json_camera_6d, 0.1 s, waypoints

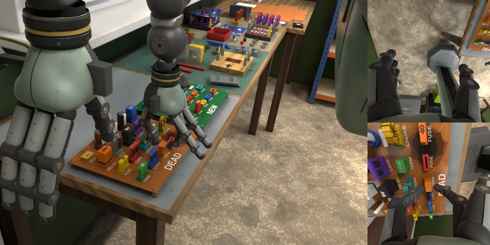R -47 42 780, -6 86 51, 92 25 -30, 20, tips 0 -19 145, 23 100 132, 0 18 147, -23 100 132. L -131 46 406, -8 86 51, 36 -45 82, 126, tips 0 76 145, 23 -74 147, 0 -74 147, -23 -74 147. Base. Camera 471, 8 -86 -51
{"right": {"position": [-0.047, 0.042, 0.780], "rotation": [0.382, -0.450, 0.807, 0.922, 0.247, -0.299], "gripper": 0.020, "thumb": [0.000, -0.019, 0.145], "index": [0.023, 0.100, 0.132], "middle": [0.000, 0.018, 0.147], "ring": [-0.023, 0.100, 0.132]}, "left": {"position": [-0.131, 0.046, 0.406], "rotation": [-0.932, -0.242, 0.271, 0.355, -0.451, 0.819], "gripper": 0.126, "thumb": [0.000, 0.076, 0.145], "index": [0.023, -0.074, 0.147], "middle": [0.000, -0.074, 0.147], "ring": [-0.023, -0.074, 0.147]}, "base": [0.000, 0.000, 0.000]}

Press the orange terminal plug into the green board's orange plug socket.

{"right": {"position": [-0.048, 0.046, 0.782], "rotation": [0.381, -0.447, 0.809, 0.922, 0.248, -0.297], "gripper": 0.021, "thumb": [0.000, -0.020, 0.144], "index": [0.023, 0.102, 0.129], "middle": [0.000, 0.019, 0.146], "ring": [-0.023, 0.102, 0.129]}, "left": {"position": [-0.130, 0.046, 0.406], "rotation": [-0.932, -0.243, 0.270, 0.355, -0.450, 0.819], "gripper": 0.126, "thumb": [0.000, 0.076, 0.145], "index": [0.023, -0.074, 0.147], "middle": [0.000, -0.074, 0.147], "ring": [-0.023, -0.074, 0.147]}, "base": [0.000, 0.000, 0.000]}
